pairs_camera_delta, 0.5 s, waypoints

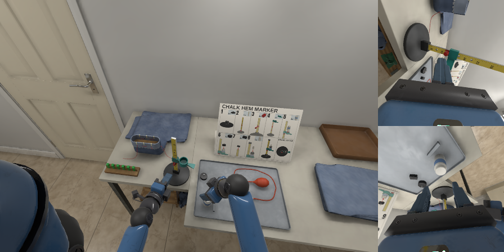R 81 281 774, -33 40 86, -67 54 -51, 55. L -92 228 809, 31 -40 86, 13 -88 -46, 0. Base. Camera 1671, 0 -69 -72

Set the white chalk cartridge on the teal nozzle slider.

R: position x=+21 y=+33 z=-8 rotation rx=+1.0 ry=+3.0 rz=+4.5 | L: position x=+0 y=+0 z=+0 | base forward=+0 left=+0 turn_left=+0.0
